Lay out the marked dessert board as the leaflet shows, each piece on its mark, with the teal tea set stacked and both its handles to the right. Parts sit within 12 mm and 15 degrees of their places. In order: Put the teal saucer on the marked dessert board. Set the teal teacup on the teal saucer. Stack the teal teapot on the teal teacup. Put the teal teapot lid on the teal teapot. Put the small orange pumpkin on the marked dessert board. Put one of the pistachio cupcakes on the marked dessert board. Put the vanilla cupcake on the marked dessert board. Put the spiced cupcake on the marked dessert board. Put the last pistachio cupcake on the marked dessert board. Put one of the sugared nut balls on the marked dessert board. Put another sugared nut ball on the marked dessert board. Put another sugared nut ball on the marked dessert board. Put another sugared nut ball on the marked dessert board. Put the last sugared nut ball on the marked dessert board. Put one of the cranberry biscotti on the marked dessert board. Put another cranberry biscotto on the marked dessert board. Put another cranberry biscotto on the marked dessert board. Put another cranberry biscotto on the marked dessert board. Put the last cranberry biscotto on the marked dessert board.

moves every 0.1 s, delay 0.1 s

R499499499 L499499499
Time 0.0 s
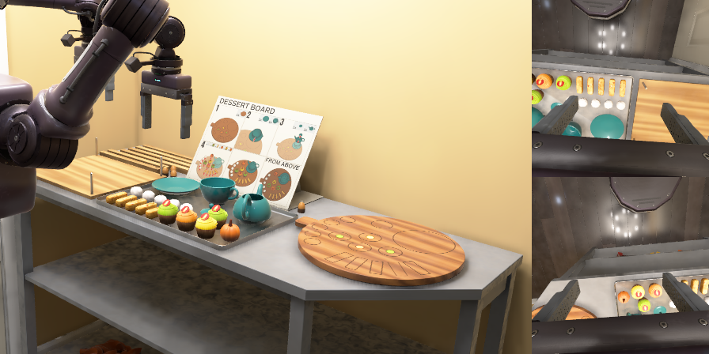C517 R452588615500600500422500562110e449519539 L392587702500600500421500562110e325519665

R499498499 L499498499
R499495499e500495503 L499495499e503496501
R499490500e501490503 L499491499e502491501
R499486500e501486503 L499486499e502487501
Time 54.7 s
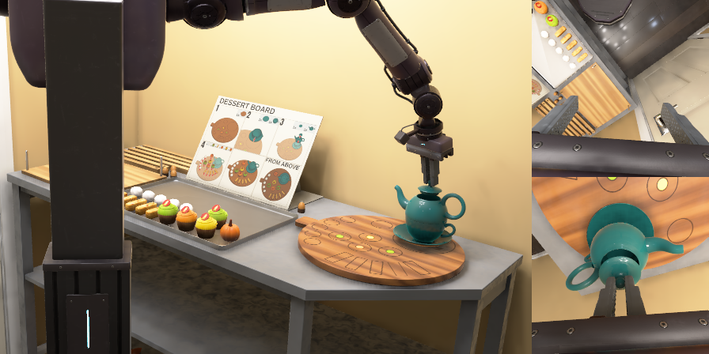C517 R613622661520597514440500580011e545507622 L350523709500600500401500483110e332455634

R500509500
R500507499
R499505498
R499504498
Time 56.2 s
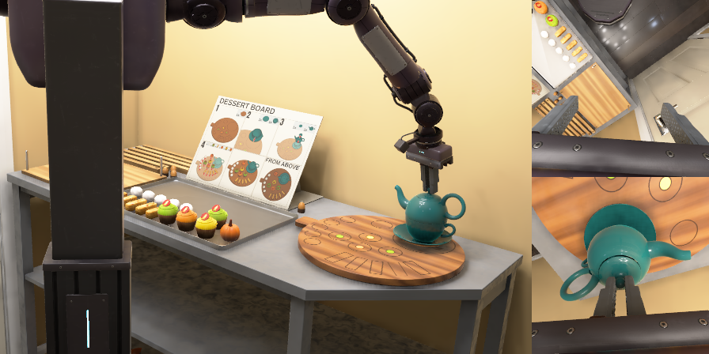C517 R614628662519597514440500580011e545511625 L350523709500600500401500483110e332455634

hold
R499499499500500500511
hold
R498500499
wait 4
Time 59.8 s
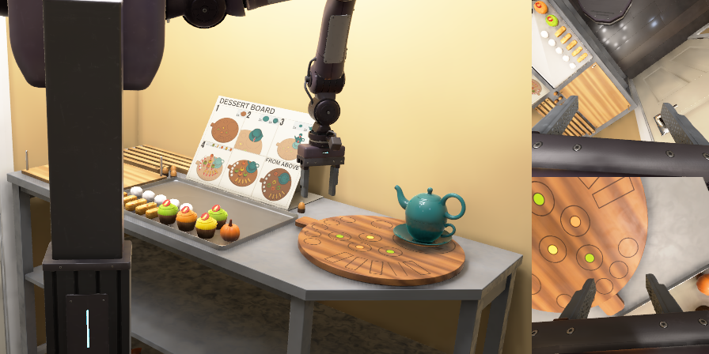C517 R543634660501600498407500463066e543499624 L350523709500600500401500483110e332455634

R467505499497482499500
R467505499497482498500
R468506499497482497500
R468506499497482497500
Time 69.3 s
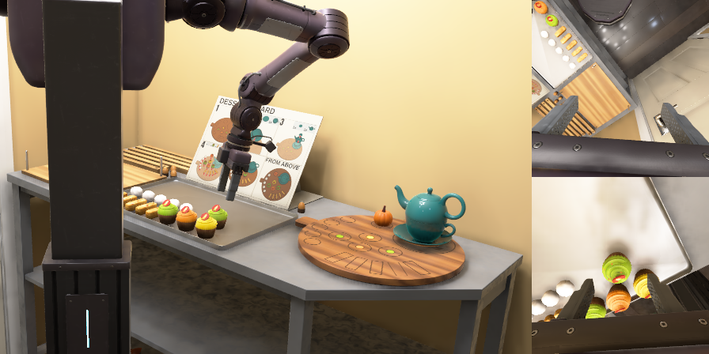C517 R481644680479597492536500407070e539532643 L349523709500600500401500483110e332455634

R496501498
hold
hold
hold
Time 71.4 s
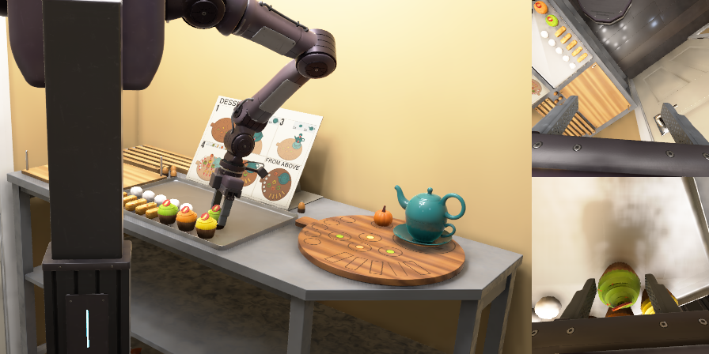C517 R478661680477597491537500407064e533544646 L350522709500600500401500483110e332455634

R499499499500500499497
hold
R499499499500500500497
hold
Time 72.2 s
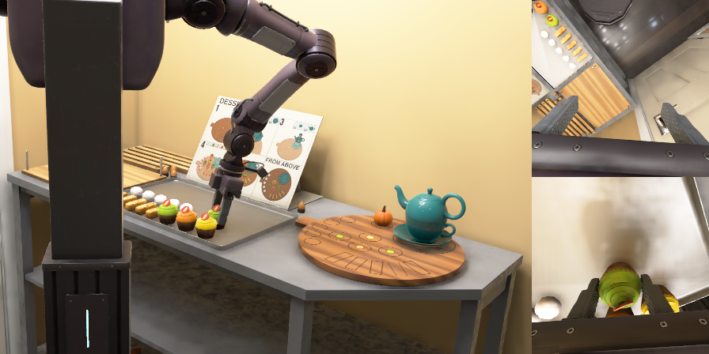C517 R478661680478597492537500407053e533544646 L350523709500600500401500483110e332455634

hold
hold
R502487498500500500497
R507475497
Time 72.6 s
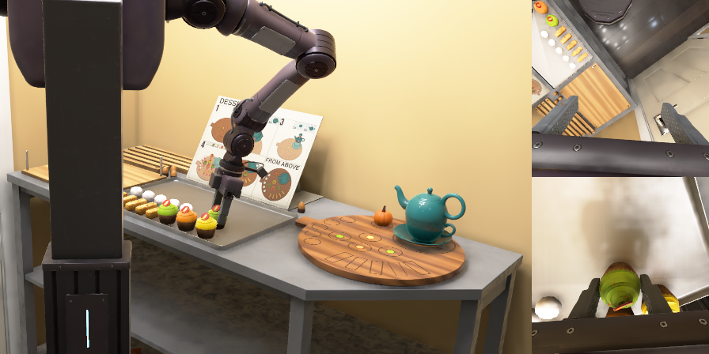C517 R478661680478597491537500407051e533544647 L350523709500600500401500483110e332455634

R522473494
R537477490
R547485487500500500497
R550493487
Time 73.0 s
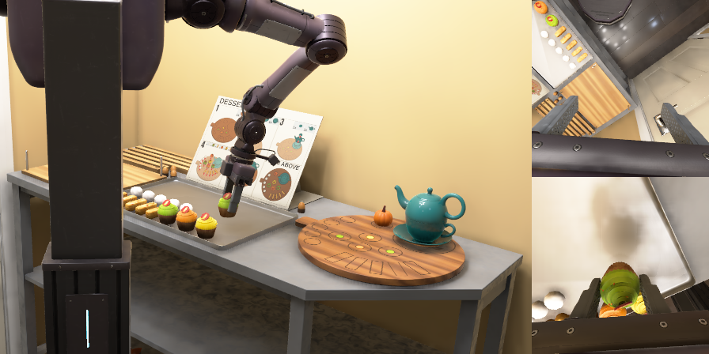C517 R485652678478597491537500407049e539533641 L349523709500600500401500483110e332455634

R551496487
R551497487
R551497487
R551497487500500500497
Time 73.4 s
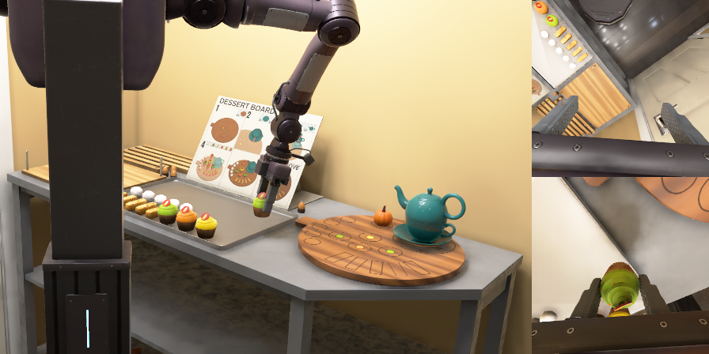C517 R511649673477597491537500407048e543522635 L350523709500600500401500483110e332455634

R551497487
R551497487
R551498487
R550499487
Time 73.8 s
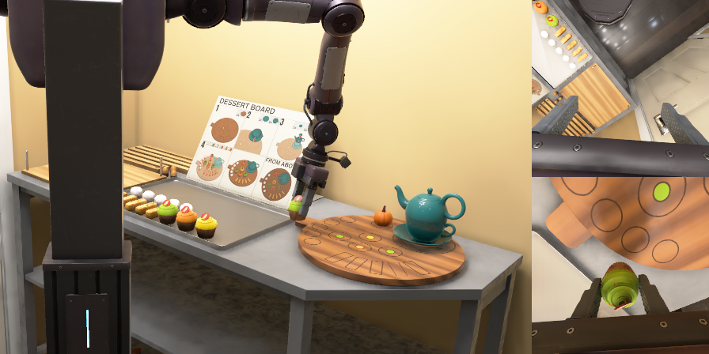C517 R534648668477597491537500407047e544517632 L350523709500600500401500483110e332455634

R546504488
R540509489
R526514492
R512516496500500499497
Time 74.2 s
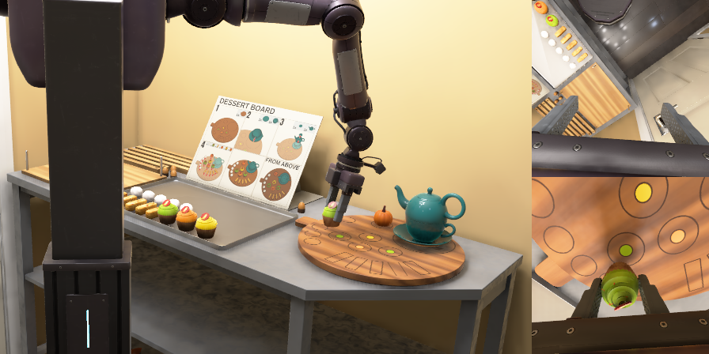C517 R555650664477597491537500407046e543520633 L350523709500600500401500483110e332455634

R503514498
R500509499500500499518
R499504499
hold
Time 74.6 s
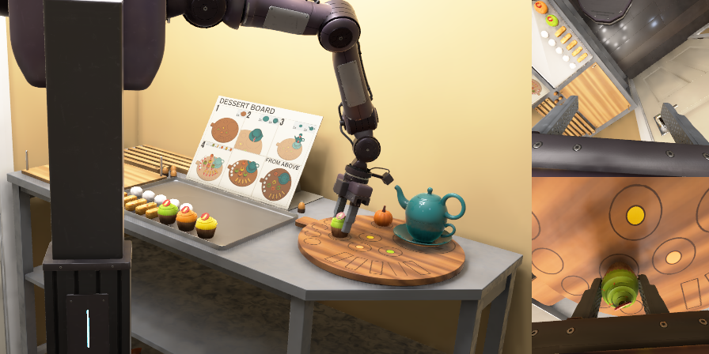C517 R559657663478597491537500407046e542527635 L350523709500600500401500483110e332455634

hold
hold
hold
hold
hold
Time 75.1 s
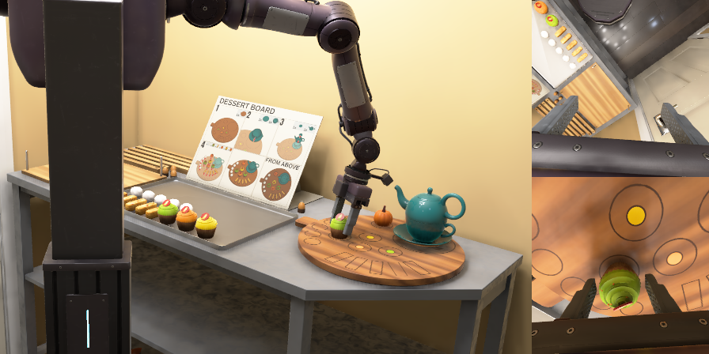C517 R559657663478597491537500407064e542527635 L350523709500600500401500483110e332455634

R499485499
R496472499501501500500
R479474499501502499500
R460484499501503497506
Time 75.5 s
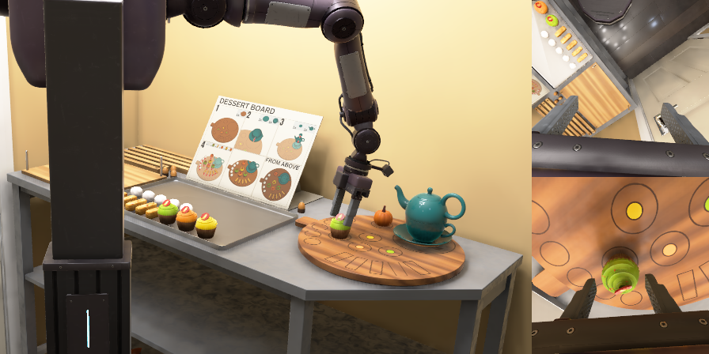C517 R558651663478597492537500407064e543521633 L350523709500600500401500483110e332455634

R450491500501504496500
R447495500501505496500
R447497501502505496500
R447497501502505496500
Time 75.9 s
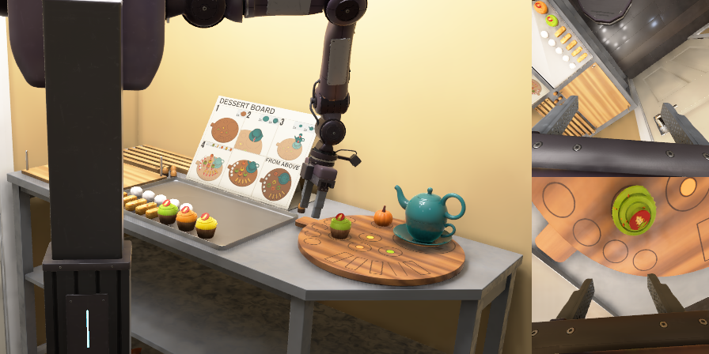C517 R535646663484599495530500405070e544512630 L349523709500600500401500483110e332455634

R447496501501505496500
R447496500501504496500
R446496500501504496500
R446497500501505496500
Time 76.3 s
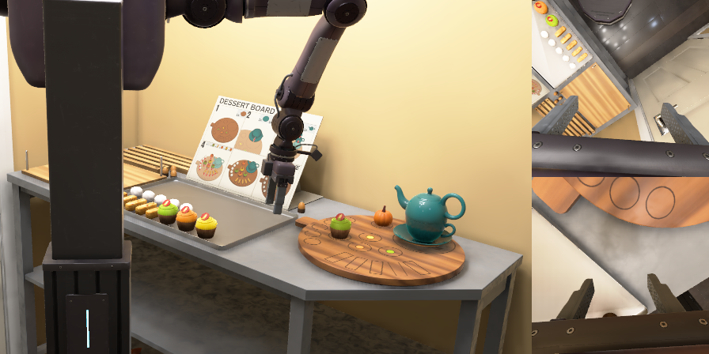C517 R512645663490599498523500403070e544512630 L350523709500600500401500483110e332455634

R447497500501505496500
R447497500500504496500
R448497500500504496500e491536521
R450499500501504496500
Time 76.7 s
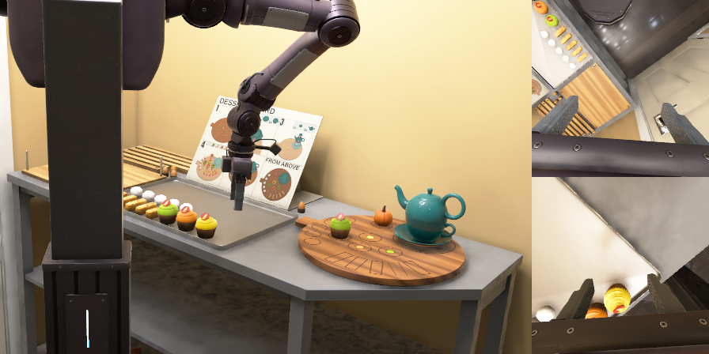C517 R488644663496600499516500401070e543524635 L350523709500600500401500483110e332455634

R460503501501503497500
R471507498500502498500
R485505499
hold
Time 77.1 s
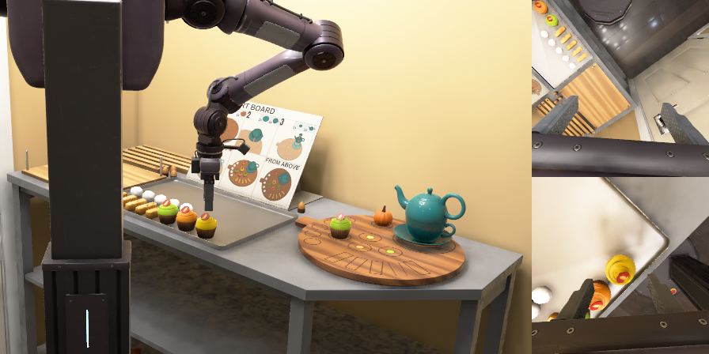C517 R473645663500600500512500401070e537538643 L349523709500600500401500483110e332455634

R500499498
R500499498
hold
hold
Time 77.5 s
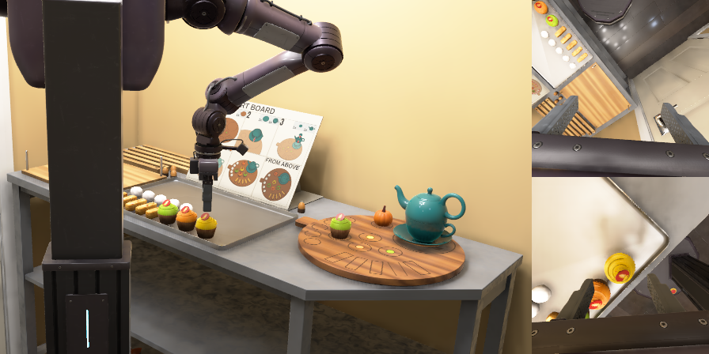C517 R472646663500600500512500401070e536539644 L350522709500600500401500483110e332455634

R499513499
R499527499
R500531499
R500527499500500500497
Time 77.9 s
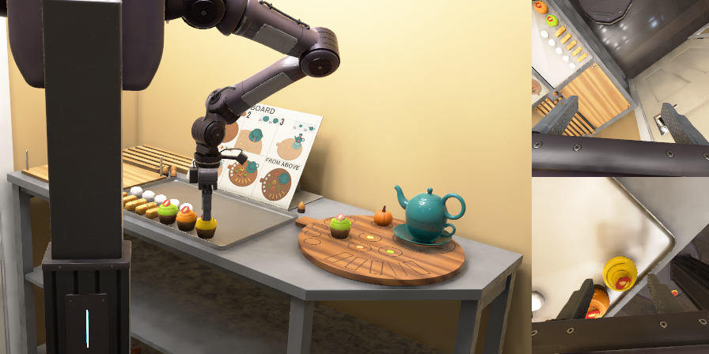C517 R472654663500600500512500401070e535543644 L349523709500600500401500483110e332455634

R500520499
R500513498
R499506499
R499502499
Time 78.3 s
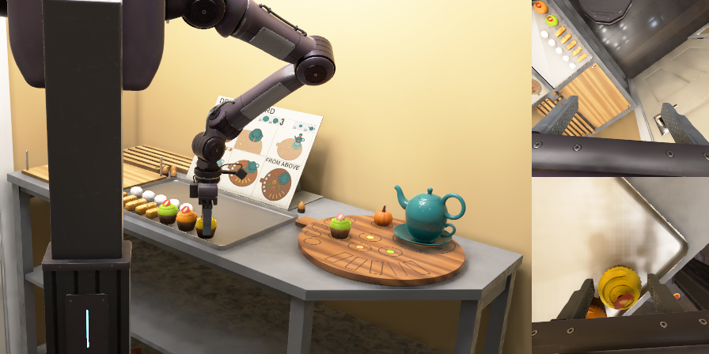C517 R472662663500600500512500401067e532547645 L350523709500600500401500483110e332455634

R499500499500501500497
hold
R500499500500500500497
hold
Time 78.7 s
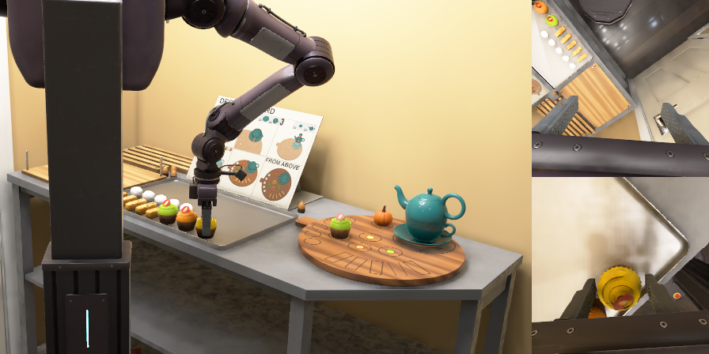C517 R472662663500600500511500401061e532548645 L350523709500600500401500483110e332455634

R500499499501500500497
hold
R499500499500500500497
hold
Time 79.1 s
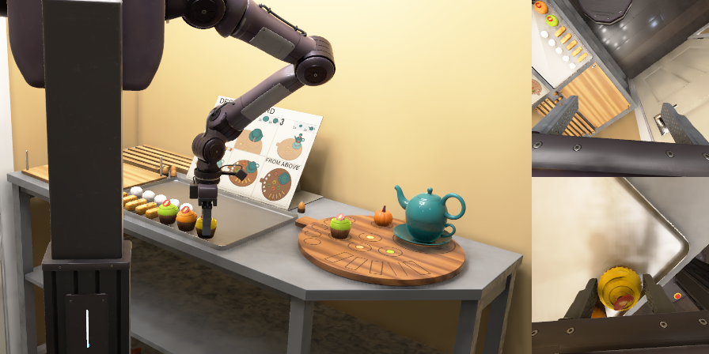C517 R472662663500600500511500401055e532548644 L350523709500600500401500483110e332455634

R499499499500500500497
hold
R500499499500500500497
hold
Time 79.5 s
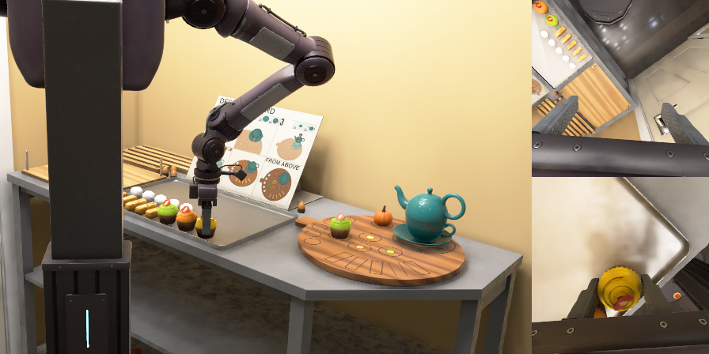C517 R472662663500600500511500401053e532548645 L350523709500600500401500483110e332455634

hold
R500487499
R503474499500500500497
R515468499
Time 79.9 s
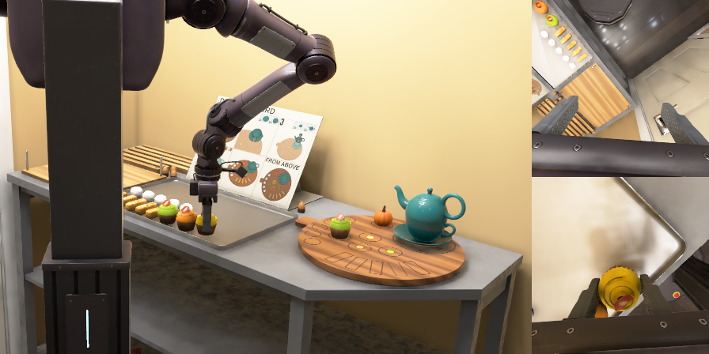C517 R472658663500600500511500401051e533546644 L350523709500600500401500483110e332455634

R529468498
R539474498
R545482498500500500497
R548488498
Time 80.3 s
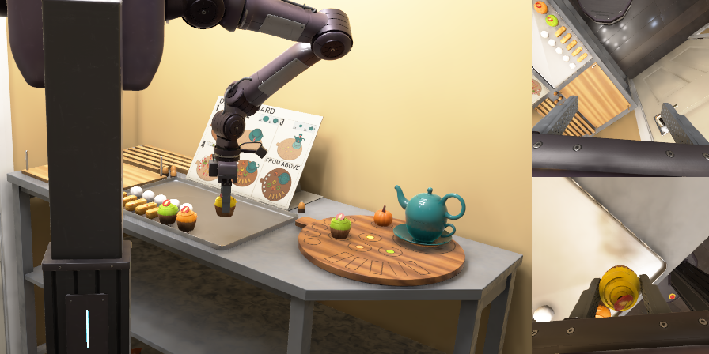C517 R487646663500600500511500401049e540532639 L350523709500600500401500483110e332455634

R550490498
R550491499
R549491499
R549491498500500500497
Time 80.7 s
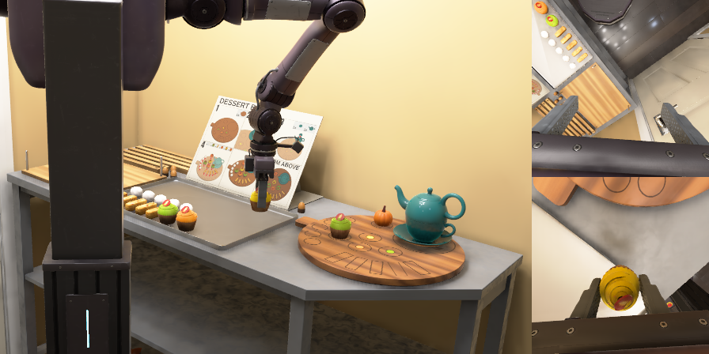C517 R506642663500600500511500401048e544515631 L350523709500600500401500483110e332455634

R549492498
R549492498
R550491498
R550491498
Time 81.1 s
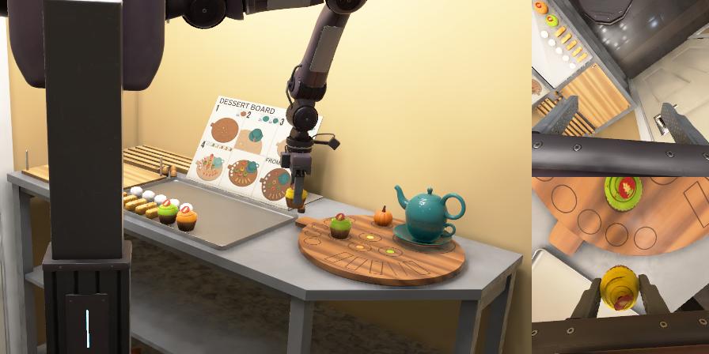C517 R532639664499600500511500401047e544505627 L350523709500600500401500483110e332455634

R549491498e500496493
R549491498e500497495
R549492499501500499497
R549495498
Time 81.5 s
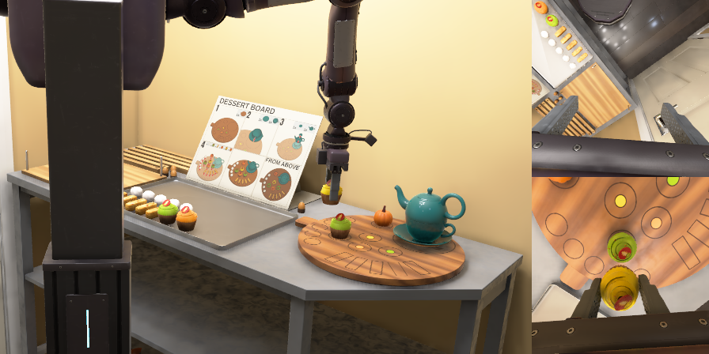C517 R554635664500600500511500401047e544502624 L350523709500600500401500483110e332455634

R548500498
R543514498
R535528498
R521536499
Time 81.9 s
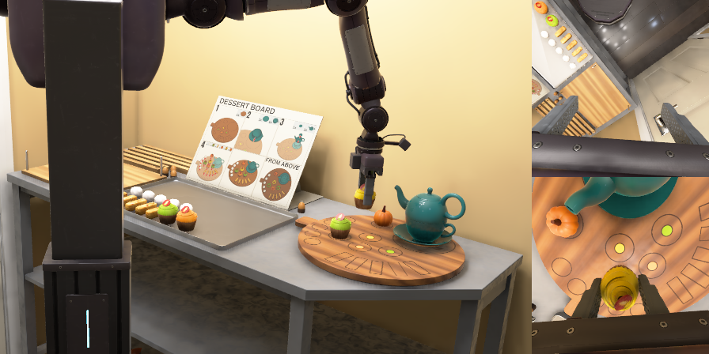C517 R575639664500600500511500401046e544506627 L350523709500600500401500483110e332455634

R509537499
R502530499
R499521499
R498514499
